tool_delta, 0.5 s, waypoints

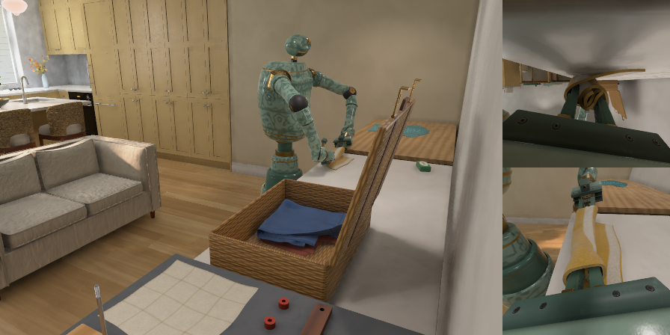R 441 584 1995, 45 39 80, 89 -23 -39, 11. L 541 580 2174, -45 37 -81, 80 -23 -55, 27. Base. Camera 1405, 0 30 95, 100 1 0

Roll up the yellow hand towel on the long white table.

R500500500500500500498 L500500476500500500501 B500500500
